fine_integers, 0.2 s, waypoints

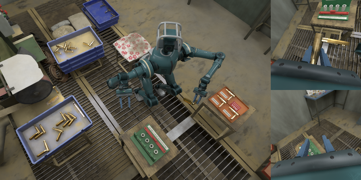R 355 -564 1068, 79 -32 -52, -37 -93 0, 44. L 495 67 771, 43 -54 -72, -90 -26 -35, 27. Base. Camera 827 -774 2259, -41 25 -88, 48 88 2
35495,-56383,106807,25415,-4915,14331,4370,49490,6661,77133,21210,-18155,11056,2663,0,0,0

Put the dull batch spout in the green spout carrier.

35499,-56388,106801,25416,-4917,14324,4370,49463,6657,77241,21183,-18107,11078,29,2768,3054,145
